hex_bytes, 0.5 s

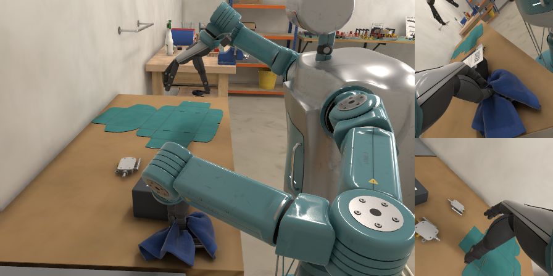R -53 256 968, 0 100 0, -100 0 2, 96, tips 15 -12 123, 21 106 124, 4 106 125. L -52 439 567, -1 100 6, 15 6 -99, 0, tips 25 -42 123, 21 -61 127, 4 -53 123. Base. Camera 1331, 1 40 92, 100 -2 0

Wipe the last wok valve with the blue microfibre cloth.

8008008008008008000008008008008008008008008008009527EE801800800800FFF800800800800800800800800800800800800
